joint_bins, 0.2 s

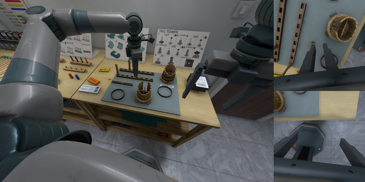R joints 108 35 -75 130 -62 99 -81, 399 -130 244, 0 0 -100, 0 -100 0, 128. L joints 109 44 -100 111 104 -87 12, 555 213 152, 0 -1 -100, -81 -58 1, 22. Torso joints 599. Base. Camera 127 29 520, 60 24 -76, 37 -93 0

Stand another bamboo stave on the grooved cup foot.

128 128 128 128 128 128 128 255 125 142 128 110 124 122 68 45 129 128 128 128
